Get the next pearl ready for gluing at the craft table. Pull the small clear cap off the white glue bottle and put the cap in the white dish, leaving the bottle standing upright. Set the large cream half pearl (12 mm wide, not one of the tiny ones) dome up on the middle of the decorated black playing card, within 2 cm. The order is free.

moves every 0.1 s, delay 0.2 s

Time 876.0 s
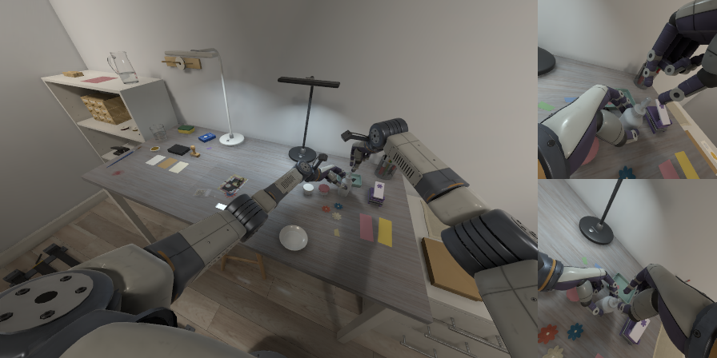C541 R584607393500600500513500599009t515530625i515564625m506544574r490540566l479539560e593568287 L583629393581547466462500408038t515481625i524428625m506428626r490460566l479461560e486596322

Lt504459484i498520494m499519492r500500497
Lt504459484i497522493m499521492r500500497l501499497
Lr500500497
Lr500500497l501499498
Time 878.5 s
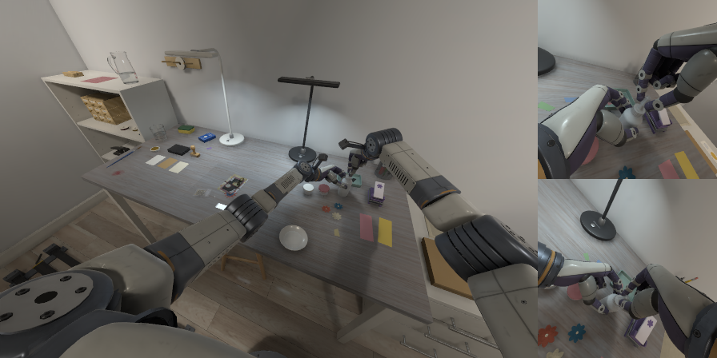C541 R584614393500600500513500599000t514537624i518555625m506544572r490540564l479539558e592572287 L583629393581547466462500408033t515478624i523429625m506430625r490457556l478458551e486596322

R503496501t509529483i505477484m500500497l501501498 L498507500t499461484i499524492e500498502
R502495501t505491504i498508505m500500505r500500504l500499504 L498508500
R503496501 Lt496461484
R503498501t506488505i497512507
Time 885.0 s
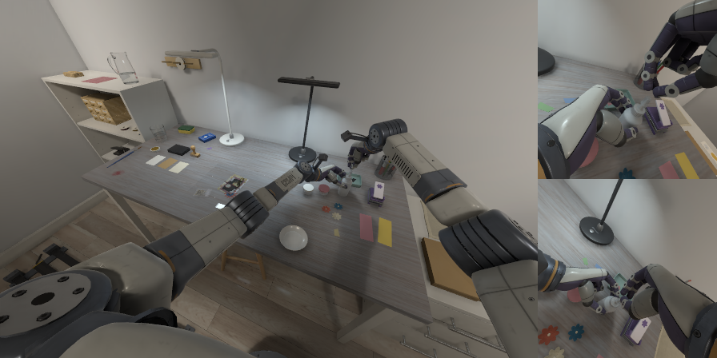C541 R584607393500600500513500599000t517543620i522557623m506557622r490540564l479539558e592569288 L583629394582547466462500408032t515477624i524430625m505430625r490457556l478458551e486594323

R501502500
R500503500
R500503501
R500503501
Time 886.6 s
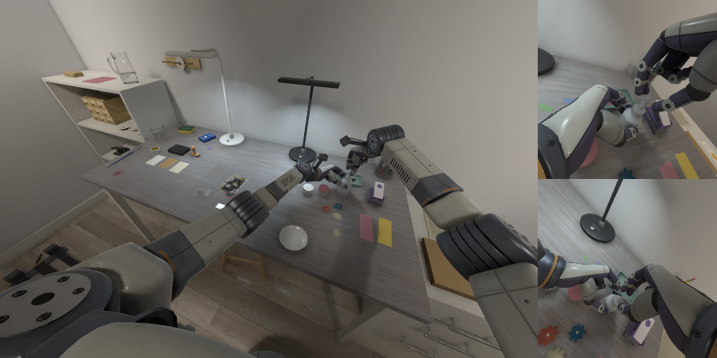C541 R584611393500600500513500599020t515529624i523564625m507564625r490540566l479539560e592571287 L583629394582547466462500408032t515477624i523430625m505430625r490457556l478458551e486594323

R500503500
R501503500
R501503501
R500503501
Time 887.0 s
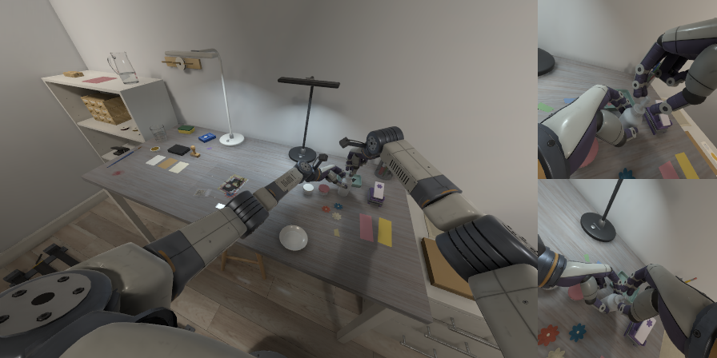C541 R584613393500600500513500599020t515529624i523564625m507564625r490540566l479539560e592572287 L583629394582547466462500408032t515477624i523430625m505430625r490457556l478458551e486594323

R500503500
R500502500
hold
R500501500t500502500i500499500m500498500
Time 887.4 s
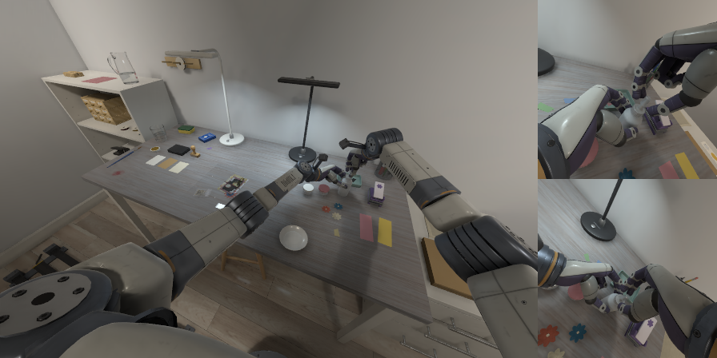C541 R584614393500600500513500599020t515529624i523564625m507564625r490540566l479539560e592572287 L583629394582547466462500408032t515477624i523430625m505430625r490457556l478458551e486594323

Rt500504500i500496500m500495500
Rt500504500m500495500
R500501501t500504500i500496500m500495500
Rt500503500i500496500m500499500
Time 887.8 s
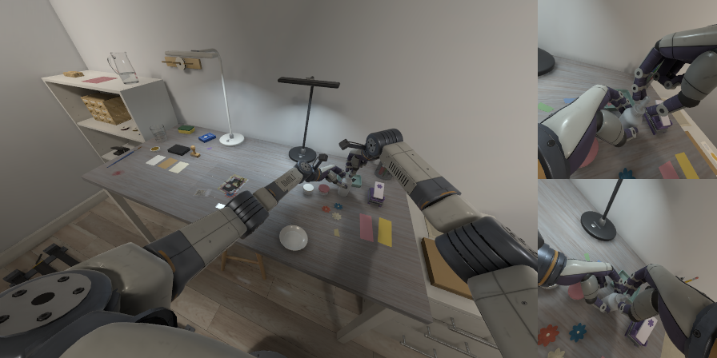C541 R584614393500600500513500599015t515531624i523562625m507561625r490540566l479539560e592573287 L583629394582547466462500408032t515477624i523430625m505430625r490457556l478458551e486594323

Rt500503500i500496500
Rt500503500i500495500
Rt500504500i500495500
Ri500495500
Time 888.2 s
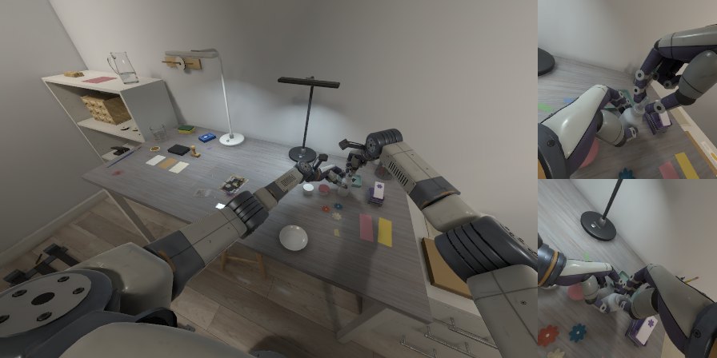C541 R584614393500600500513500599009t515535624i523557625m507560626r490540566l479539560e592572287 L583629394582547466462500408032t515477624i523430625m505430625r490457556l478458551e486594323

Rt500504500i500495500
Rt501511496i499494498m499493497r500500499l500500499
Rt503529486i497487493m499484492r500500497l501500498
Rt506542473i495481488m498477486l501500497
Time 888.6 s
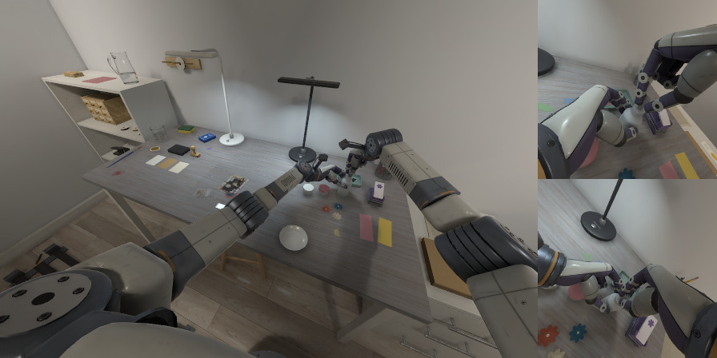C541 R584614393500600500513500599004t515538625i524553626m507560626r490540566l479539560e592572287 L583629394582547466462500408032t515477624i523430625m505430625r490457556l478458551e486594323

R501500500t505537476i496485491m498478487r500500497 L500504499
R500499500t503530483i497491495m498479489r500500497l501500497 L500506499
R500497501t505533480i497490494m498477487r500500497 L500508499t504454479m501523490
R500496501t507536477i497488493m498474485r500500497l500500498 L500509498
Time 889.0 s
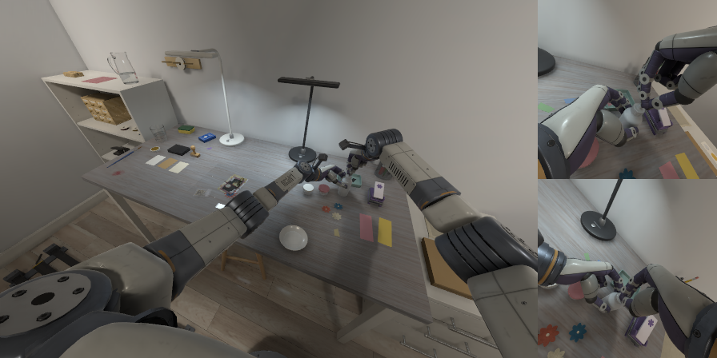C541 R584614392500600500513500599000t515543622i521545621m507560625r490540563l479539557e592573287 L583629394582547466462500408032t516477624i522429625m505430625r490457556l478458551e486594323

R499495501i496490494m498474485r500500497l500500498 L501510498
R500493502i496489494l500500498 L501511498e501497501
R500491502t507534477i497488494m500477486r500501498l500501498 Lt500454479m498522491e500498501
R499489502
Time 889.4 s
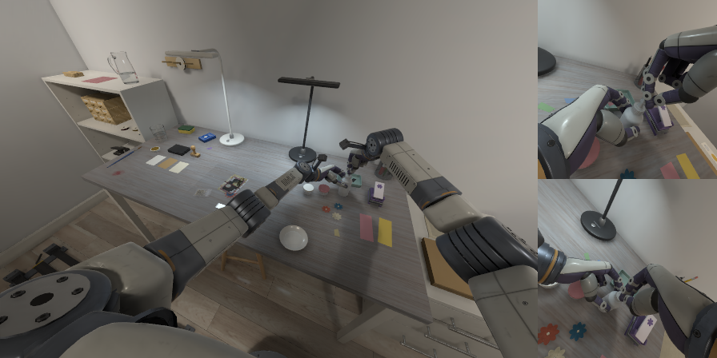C541 R584614392500600499513501599000t514548620i522543620m505557625r491540559l479539554e593572287 L583630394582546466462500408032t519477624i523430625m508431625r490457556l478458551e487593323

Ri496488493m500483490r499501498l500501499
Rt508530479m500484490r499501499l500501499 Lt497455479
Rt507529481i497488493m500484491 L500511499
R500502502r500502499l500501499
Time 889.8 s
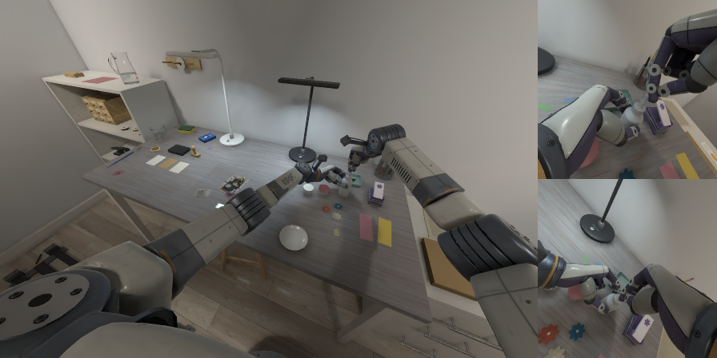C541 R583608391500600500514500599000t514551619i522543621m505551622r490541557l479540552e590569286 L582628393582546466461501408032t519477624i523429625m507430625r490457556l478458551e485590324

Rt507530479i496487493m500483490l500501499
Rt508531478i496487492
R501499503i496486492
R501496503m500482489
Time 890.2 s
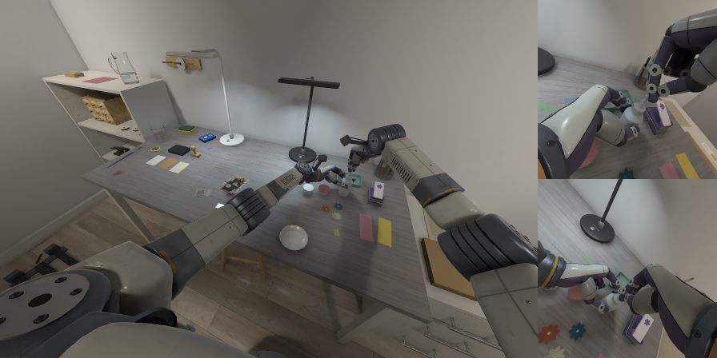C541 R582608391500600500514500599000t514552620i522543622m505551623r490543556l478542551e590569286 L582628393582546466461501408032t518477624i523429625m507431625r490457556l478458551e485590324

R501494504t507527482i497489494m500484491
R502495503t507530478i496487492m500483489 Lt497454479i498527490
Ri496486492m500482489
hold
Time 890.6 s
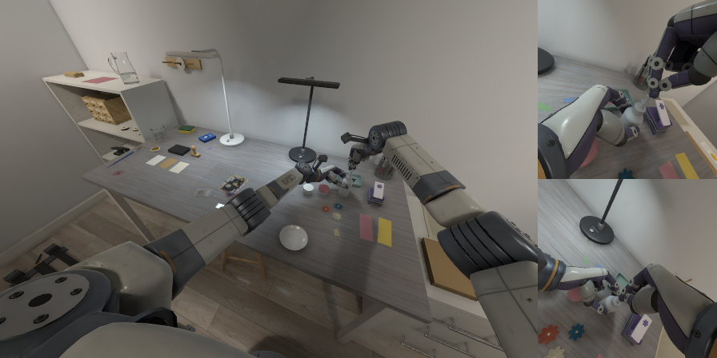C541 R582606392500600500514500599000t514552620i522543622m505552623r490543556l478542551e590568287 L582628393582546466461501408032t518477624i523430625m507431625r490457556l478458551e485590324

Rt508531478
Ri496486491 L501502502500500500500i495525491
Rt507531477m499482489
Ri497486492m499483490
Rt506530477i498487493
